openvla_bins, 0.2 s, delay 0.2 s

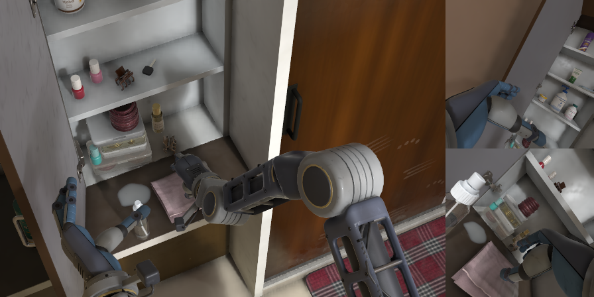R -87 67 1571, -19 27 94, -45 -88 16, 50, tips 13 8 105, 15 74 108, 3 66 103, -10 52 97. L -150 65 957, 28 -70 66, 94 32 -5, 81, tips 13 10 103, 18 -89 104, 3 -89 105, -11 -90 102. Camera 1404, 1 -58 -82

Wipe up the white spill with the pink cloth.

128 128 128 128 128 128 255 128 127 128 128 128 128 128 130 128 128 131 127 128 128 128 128 128 128 255 128 128 128 128 128 128 128 128 128 128 128 128
